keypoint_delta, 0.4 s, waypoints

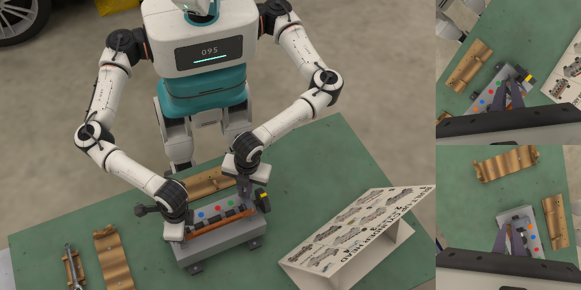R -130 1173 441, 0 100 -1, 7 1 100, 12. L 54 1177 579, 0 100 0, 95 0 -31, 12. Base. Camera 1342, -2 84 54, 100 2 0

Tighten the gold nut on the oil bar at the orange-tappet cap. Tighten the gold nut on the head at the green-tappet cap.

R500500500494499485506500514 L500500500512500490488500510 B500500500
